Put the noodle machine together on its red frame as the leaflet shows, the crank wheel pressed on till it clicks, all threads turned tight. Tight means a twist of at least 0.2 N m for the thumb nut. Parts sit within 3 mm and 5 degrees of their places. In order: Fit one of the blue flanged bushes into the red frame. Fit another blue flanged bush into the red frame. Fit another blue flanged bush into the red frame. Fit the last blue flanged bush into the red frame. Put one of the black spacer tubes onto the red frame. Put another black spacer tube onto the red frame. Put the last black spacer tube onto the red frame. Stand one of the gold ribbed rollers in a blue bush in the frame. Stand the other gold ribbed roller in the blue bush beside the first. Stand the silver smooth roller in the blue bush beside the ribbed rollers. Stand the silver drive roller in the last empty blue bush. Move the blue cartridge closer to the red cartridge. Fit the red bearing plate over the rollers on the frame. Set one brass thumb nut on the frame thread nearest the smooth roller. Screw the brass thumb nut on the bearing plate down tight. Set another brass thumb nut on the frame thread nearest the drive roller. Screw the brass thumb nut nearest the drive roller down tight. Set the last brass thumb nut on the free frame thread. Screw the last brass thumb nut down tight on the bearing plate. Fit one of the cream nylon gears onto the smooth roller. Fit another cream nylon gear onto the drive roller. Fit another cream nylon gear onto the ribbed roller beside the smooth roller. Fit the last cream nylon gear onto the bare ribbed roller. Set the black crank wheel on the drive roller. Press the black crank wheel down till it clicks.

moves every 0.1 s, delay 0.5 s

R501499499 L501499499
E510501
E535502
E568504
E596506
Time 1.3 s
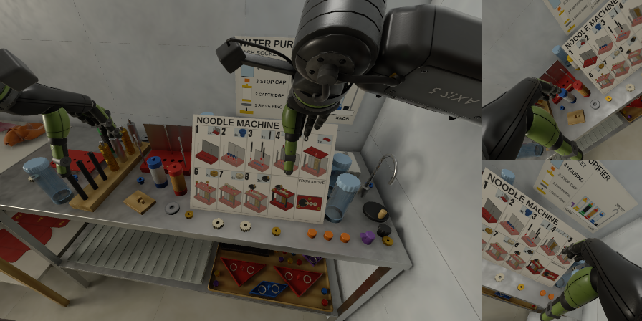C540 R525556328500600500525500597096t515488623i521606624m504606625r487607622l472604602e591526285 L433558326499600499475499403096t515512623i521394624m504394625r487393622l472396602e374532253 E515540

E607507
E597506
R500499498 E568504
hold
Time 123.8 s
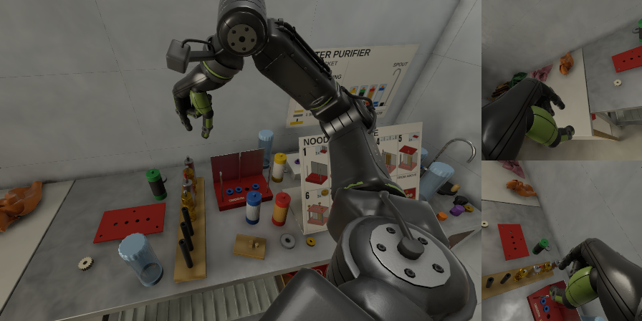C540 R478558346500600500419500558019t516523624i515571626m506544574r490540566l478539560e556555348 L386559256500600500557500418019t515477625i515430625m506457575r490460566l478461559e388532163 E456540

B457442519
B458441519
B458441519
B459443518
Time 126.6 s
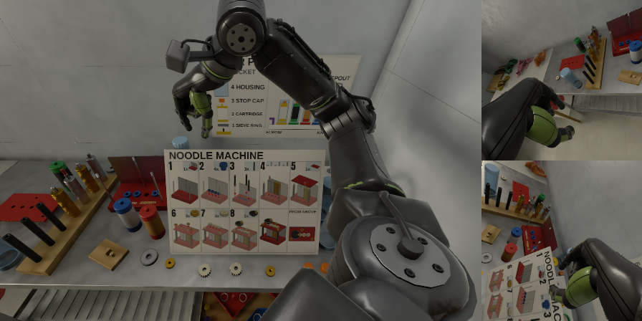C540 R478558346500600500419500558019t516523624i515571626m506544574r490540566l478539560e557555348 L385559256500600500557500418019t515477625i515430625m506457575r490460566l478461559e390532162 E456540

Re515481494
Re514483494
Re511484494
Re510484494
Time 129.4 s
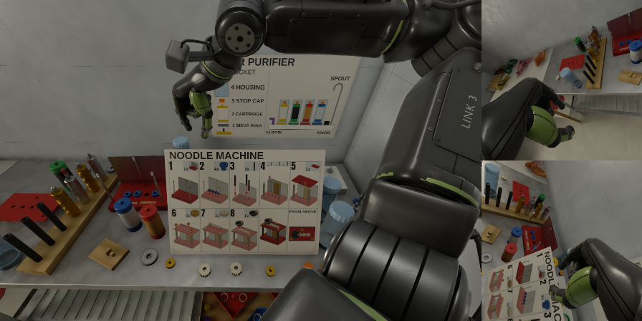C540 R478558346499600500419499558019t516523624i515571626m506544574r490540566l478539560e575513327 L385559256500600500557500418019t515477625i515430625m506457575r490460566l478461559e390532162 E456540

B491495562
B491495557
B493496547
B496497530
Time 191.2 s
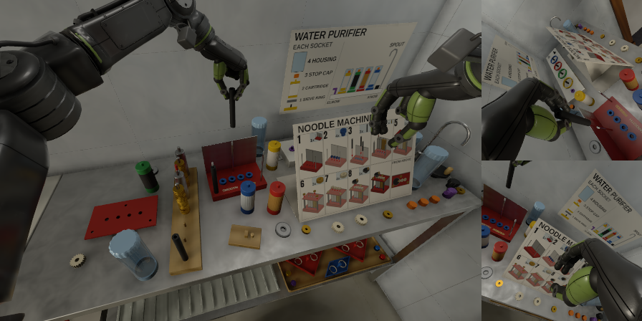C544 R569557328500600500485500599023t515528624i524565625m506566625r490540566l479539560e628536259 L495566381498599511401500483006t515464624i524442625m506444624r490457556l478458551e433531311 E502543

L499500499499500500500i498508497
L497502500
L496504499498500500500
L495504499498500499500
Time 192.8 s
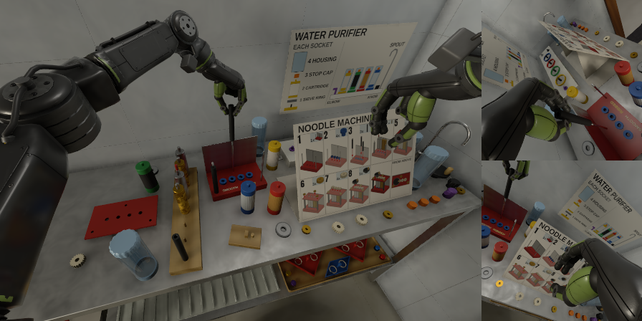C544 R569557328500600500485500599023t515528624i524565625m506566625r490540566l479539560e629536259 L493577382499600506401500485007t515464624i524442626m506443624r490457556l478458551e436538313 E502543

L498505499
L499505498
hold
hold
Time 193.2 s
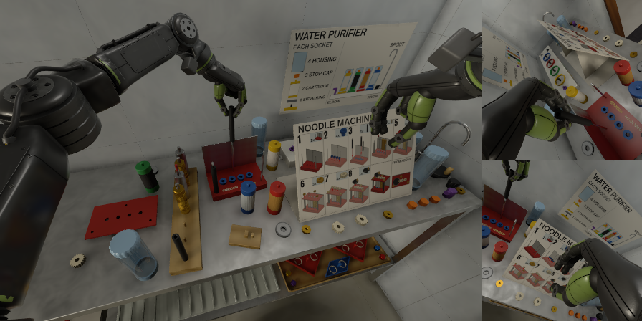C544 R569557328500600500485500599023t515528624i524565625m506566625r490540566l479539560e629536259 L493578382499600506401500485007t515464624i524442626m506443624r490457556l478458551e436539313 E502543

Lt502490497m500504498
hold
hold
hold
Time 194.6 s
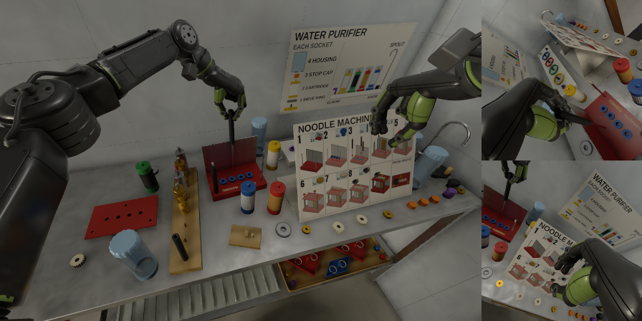C544 R569557328500600500485500599023t515528624i524565625m506566625r490540566l479539560e629536259 L493581382499600506401500485007t515465624i524442626m506444624r490457556l478458551e435540313 E502543

Re499497499 L498534499
L498528499t501489496
L499518500t501490497
L499514499
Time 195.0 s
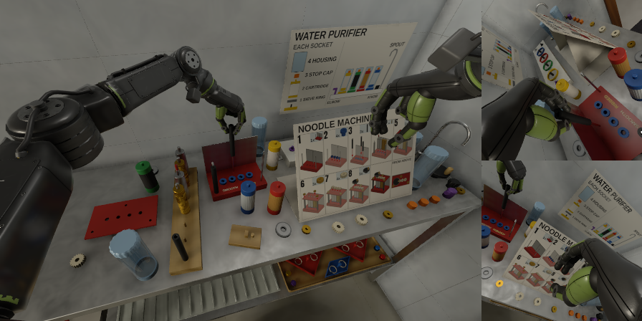C544 R569557328500600500485500599023t515528624i524565625m506566625r490540566l479539560e629536259 L493596382499600506401499485007t515465624i524442626m506444624r490457556l478458551e432548314 E502543

L499506499
Lt501488496m500504498
Lt501486495i498509497m500505497
Lt502485495i498510497m500506497
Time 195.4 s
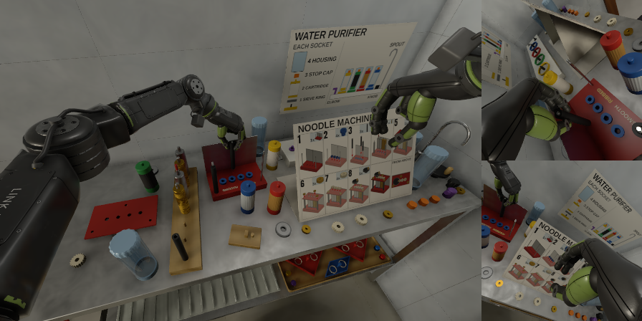C544 R569557328500600500485500599023t515528624i524565625m506566625r490540566l479539560e629535259 L493611382499600506401500485007t516464624i524442626m506444624r490457556l478458551e432555314 E502543

R498496499t500497500i500504500m500503500 Lt501488496i498507497m500504498
R495482499500498500500 Lt500496499i499502499m500502500
R490468497500496500500 Lt500501500i500499500m500499500
R476470494500494500500 Lt500503500i500497500m500497500
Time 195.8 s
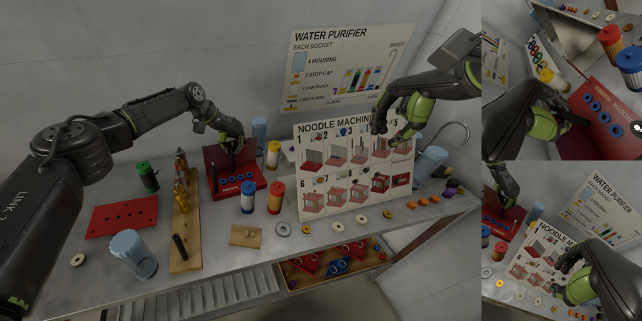C544 R569557328500600500485500599023t515528624i524565625m506566625r490540566l479539560e629535259 L493614382499600506401500485006t515464624i524442625m506444623r490457556l478458551e433557314 E502543

R461480490500492500500 L498499499t500505500i500495500m500495500
R452497488500492499500 L499486499t500506500i500493500m500492501r500502504l500501504
R449511487500492500500e485487519 L499470498t500504500r500501503l500501503
R450519486500492500500 L499461497500499499500i500498500m500496501r500502506l501502506
R451520486500493500500 L499459497500497499500r500500504l501501503
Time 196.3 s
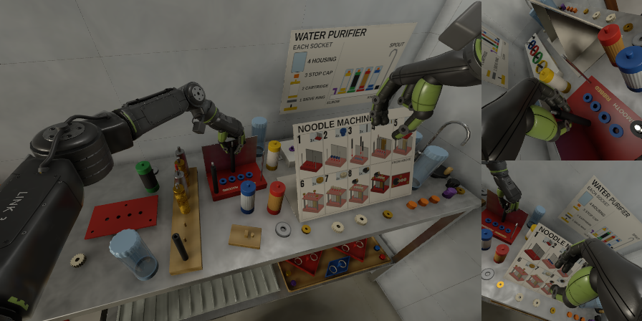C544 R567550328500600500482500598028t515526624i524569625m506569625r490540566l479539560e627532261 L493614382499600506401500485008t515465624i524441626m507444624r490457556l478458551e433557314 E502543

R450521487500493501500 L497455495500491500500r500500504l500500503
R451520488500492501500 L492453492499485500500i500501500r500500502l500500502e480466491
R450520487500492500500e472490527 L484454486499482499500r500500502
R451520487500492500500e468490527 L478458479499482499500l501500501
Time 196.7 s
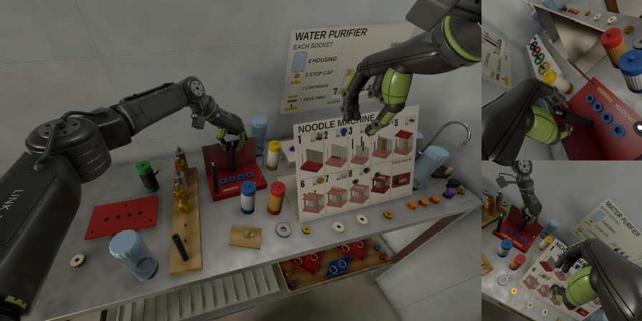C544 R549548323500600500471500596029t515525624i524569625m506569625r490540566l479539560e621525268 L493609382499600506401500485021t515471624i524434626m507436624r490458559l478459553e432554314 E502543

R450520487500492501500e465493527 L472465473499482499500r500501501l501500501
R451520487500492501500 L468471470499481499500r500501501
R452520488500493500500 L467477469499481499500
R451520488500493500500 L467478468499482499500r500501501
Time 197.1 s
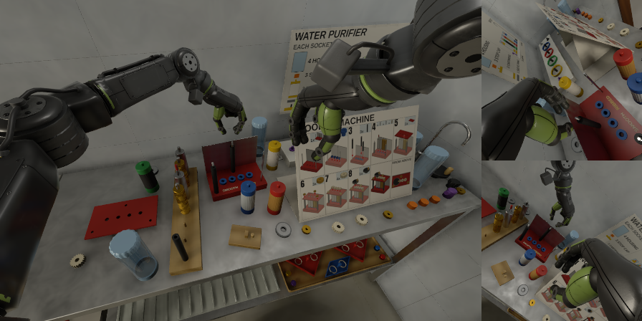C544 R528557318500600500460500592029t515525624i524569625m506569625r490540566l479539560e612521279 L492591380498600506404500473022t515472624i524434626m507435625r490458563l478460558e426543312 E502543

R452521487500492501500 L467479467498482500500
R453521487501492501500e454503519 L466479467498482500500
R455523488501493501500e454505516 L467478467499482500500
R458527489500493501500e457512515 L467478467499481499500
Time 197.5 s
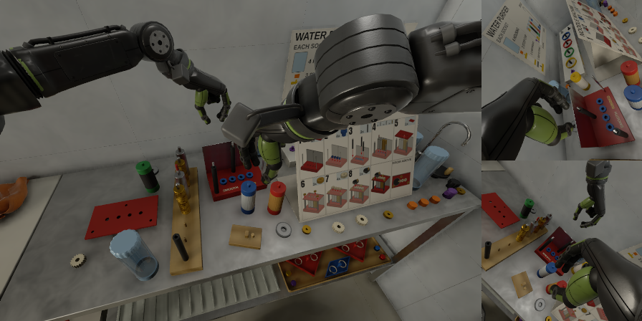C544 R507566314500600500450500586029t515525624i524569625m506569625r490540566l479539560e597518291 L481576370499600504415501448022t515472624i524435626m507435625r490459565l479461559e410530302 E502543

R465536490500492501500e463520514 L467479467499481499500
R474541492500492501500 L468478467498482500500
R485541495500493501500 L468478467498482500500
R494535498500495500500 L469481469499482500500
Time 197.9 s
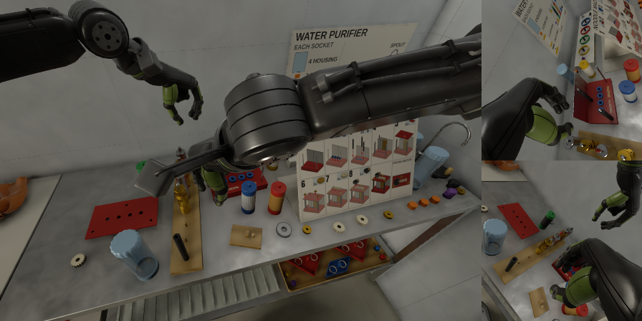C544 R486576309500600500440500580029t515525624i524569625m506569625r490540566l479539560e577518301 L466567357499600503432501427022t515472624i524435626m507435625r490460566l479461559e395523287 E502544

R499520499501497500500 L476495475499484500500e486507476
R501506499 L483508482498487500500
R502499499500500501500 L491508490499492500500
hold
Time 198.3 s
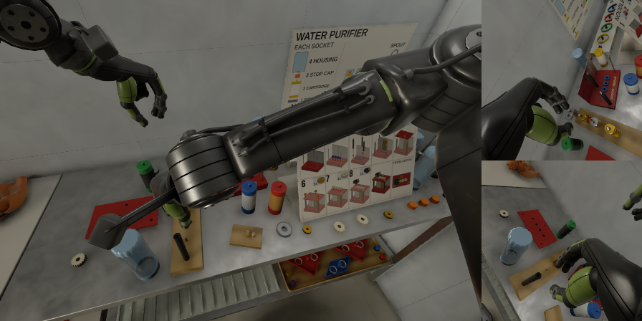C544 R471591305500600500432500573029t515525624i524569625m506569625r490540566l479539560e561525307 L452558343500600502455502411022t515472624i524435626m507435625r490460566l479461559e384522271 E502543

hold
R501499499
hold
hold
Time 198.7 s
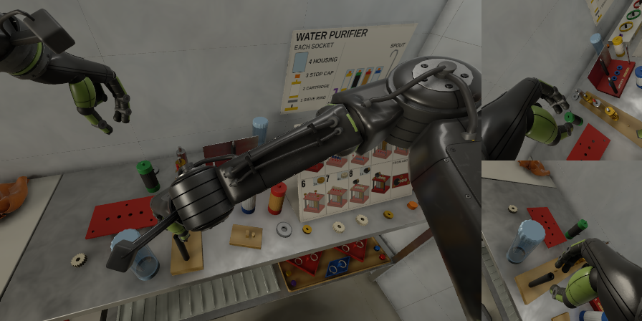C544 R469601305500600501428500569029t515525624i524569625m506569625r490540566l479539560e558532309 L441556333501600501477501403022t515472624i524435626m507435625r490460566l479461559e378525261 E502543

L502499498
L503499499
L503499499
hold
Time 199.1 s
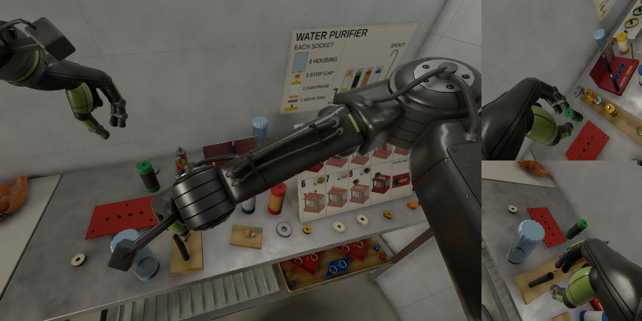C544 R469601305500600500428500569029t515525624i524569625m506569625r490540566l479539560e558532309 L440556332501600501480501402022t515472624i524435626m507435625r490460566l479461559e377526260 E502543

hold
hold
R499508500
R496518501
R497521501e491512503
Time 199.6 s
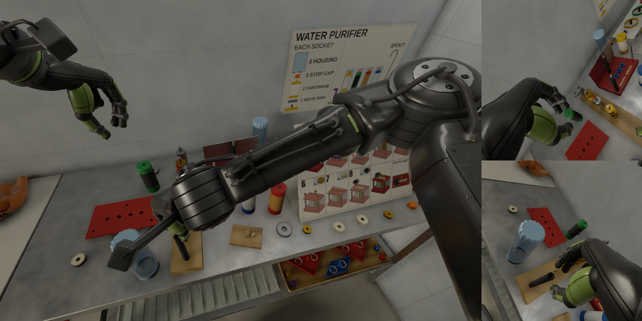C544 R469601305500600500428500569029t515525624i524569625m506569625r490540566l479539560e558532309 L440557332501600500480501402022t515472624i524435626m507435625r490460566l479461559e378526261 E502543

R499519501
R500517500
R501515499
R501509498
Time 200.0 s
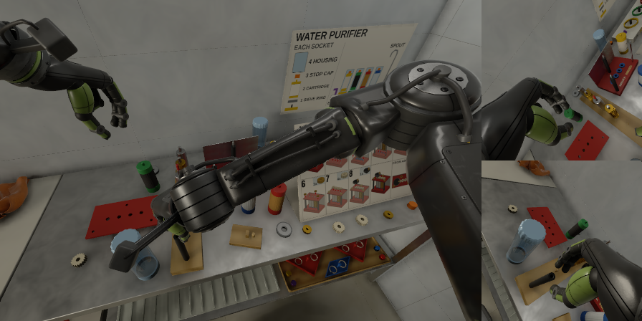C544 R468603305500600500428500569029t515525624i524569625m506569625r490540566l479539560e558533310 L440557332501600501480501402022t515472624i524435626m507435625r490460566l479461559e377526261 E502543

hold
R501499499
hold
hold
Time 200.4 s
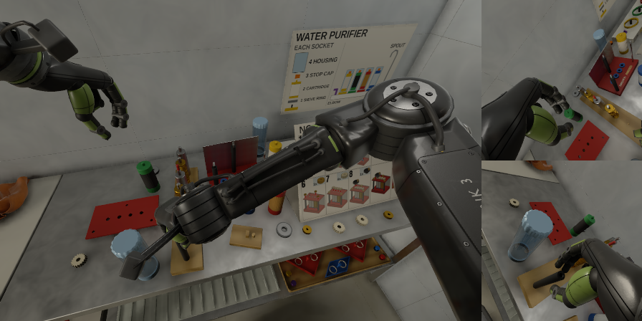C544 R467612306500600500428500569029t515525624i524569625m506569625r490540566l479539560e555539311 L440557332501600500480501402022t515472624i524435626m507435625r490460566l479461559e378526260 E502543

hold
hold
R502499499
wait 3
Rt500504500i500496500m500496500
hold
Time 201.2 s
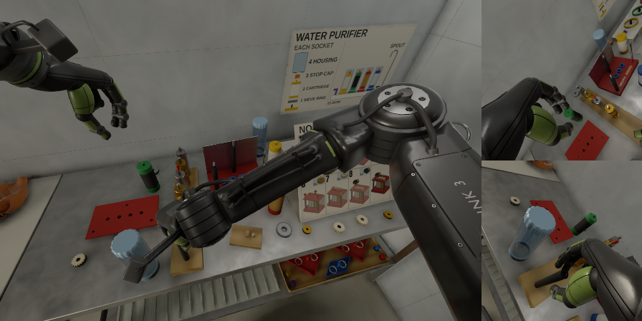C544 R467614306500600500428500569029t515525624i524569625m506569625r490540566l479539560e555541311 L440557332501600500480501402022t515472624i524435626m507435625r490460566l479461559e377526260 E502543

Rt500504500i500496500
Rt500504500i500496500m500496500
Ri500496500
Rt500503500i500496500m500496500
Rt500503500i500496500m500496500
Rt500503500i500496500m500496500
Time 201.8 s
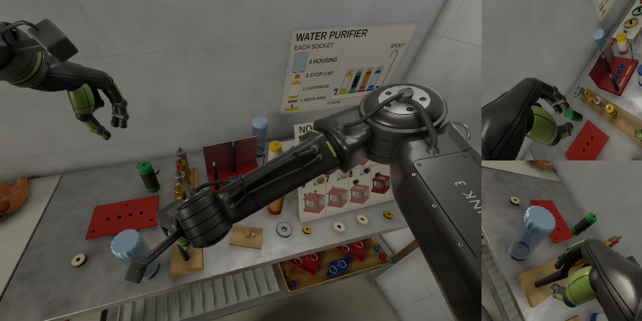C544 R468614306500600500428500569023t515528624i524566625m506566625r490540566l479539560e555541311 L440557332501600500480501402022t515472624i524435626m507435625r490460566l479461559e377526260 E502543

Rt500504500i500496500m500496500
Rt501502499i499499499m499500500
Rt501507498i499497499m500499499r500500498l500501498
Rt502511496i499495498m500497498r500500497l501500497
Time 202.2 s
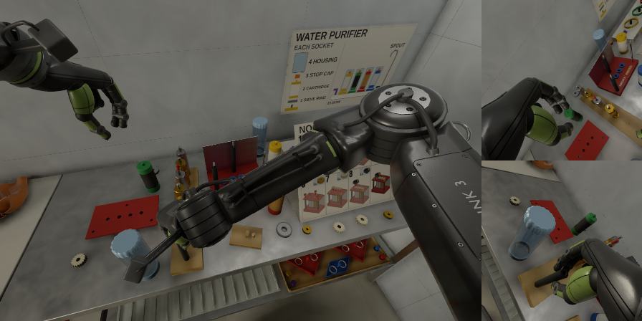C544 R468614306500600500428500569015t515532624i524561625m506562625r490540566l479539560e555541311 L440557332501600500480501402022t515472624i524435626m507435625r490460566l479461559e377526260 E502543

Ri499494498r500500497l501500497
Rt501510497i498492498m500496499r500500497l501500497
Ri498492497r500500497
Rt501508498r500500497l500500498
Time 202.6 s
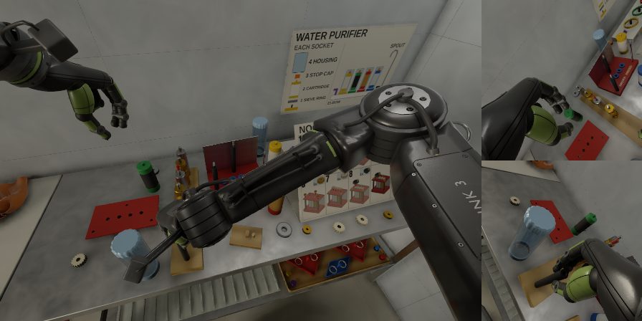C544 R468614306500600500428500569010t515534624i524559626m506558625r490540566l479539560e555541311 L440557332501600500480501402022t515472624i524435626m507435625r490460566l479461559e377526260 E502543

Ri499493498r500500497l500500498
R501491499t502510497m500498499l500500498
R501477499r500501497l500501498
R501466499
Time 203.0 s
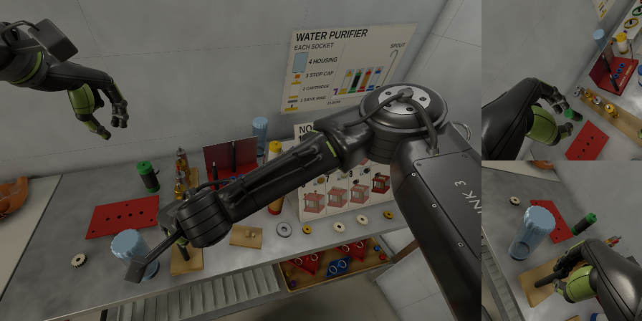C544 R468614306500600500428500569008t515536623i524560625m506557624r490540563l479539556e555541311 L440557332501600500480501402022t515472624i524435626m507435625r490460566l479461559e377526260 E502543

R501461499e504473493
R504458502500502500500r499501499l500501499e506471491
R507452507500504500500
R514454515500506500500
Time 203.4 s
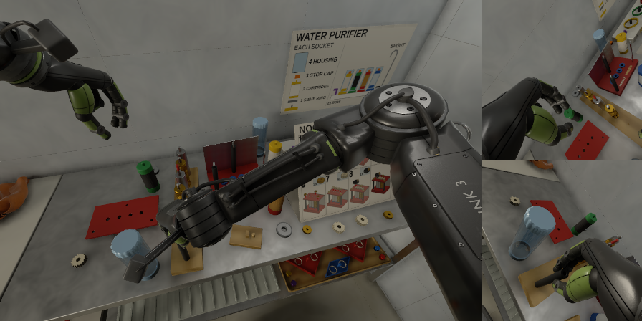C544 R468613306500600500428500569008t514535624i524559625m506556624r490540559l479539553e555540311 L440557332501600500480501402022t515472624i524435626m507435625r490460566l479461559e377526260 E502543

R522461524500506500500t503509497r500502499l500501499
R528471532500506500500
R532481538500506500500
R534487541500507499500e529501494
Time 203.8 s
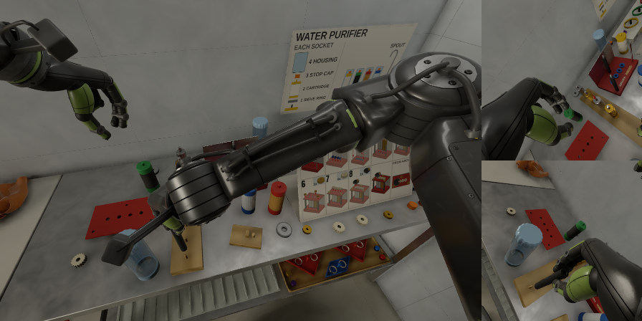C544 R468597306500600500429500570008t514536624i524559626m506557624r490541557l479540552e558529308 L440557332501600500480501402022t515472624i524435626m507435625r490460566l479461559e377526260 E502543

R534490540500506499500e526502494
R534490540500506500500e524503494
R534490540500506500500
R534490540501506500500
